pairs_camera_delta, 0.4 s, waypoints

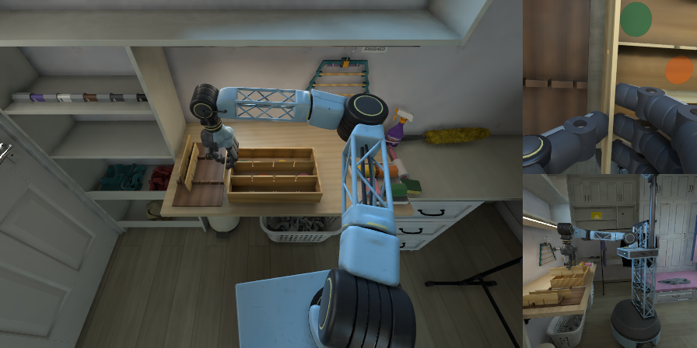R -142 -58 946, 10 58 81, 100 -7 -7, 0, tips 0 -11 175, 30 10 178, 0 10 177, -30 9 177. Base. Camera 877, 0 -62 -78

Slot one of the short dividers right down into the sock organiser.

position x=+101 y=-5 z=+15 rotation rx=-3.2 ry=+0.7 rz=-0.1 grip=+1 thumb thumb_x=+0 thumb_y=+26 thumb_z=-15 index index_x=+0 index_y=-15 index_z=-6 middle middle_x=+0 middle_y=-15 middle_z=-7 ring ring_x=+0 ring_y=-15 ring_z=-7 | base forward=+0 left=+0 turn_left=+0.0
